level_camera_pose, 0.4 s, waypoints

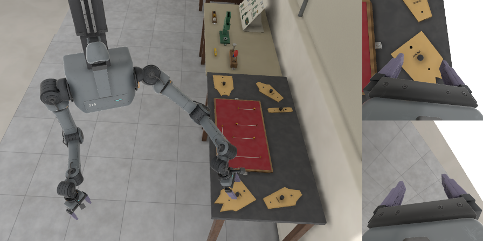R -453 1580 660, 18 98 -7, -50 3 -86, 94. L 354 1429 726, 52 84 -16, -29 0 -96, 94. Base. Camera 2315, 4 77 63, 100 -5 0
R387895415518598493450503414094 L589857432552584484471500404094 B500500500

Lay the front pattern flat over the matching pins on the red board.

R387896415 L589858432552584484471500404094
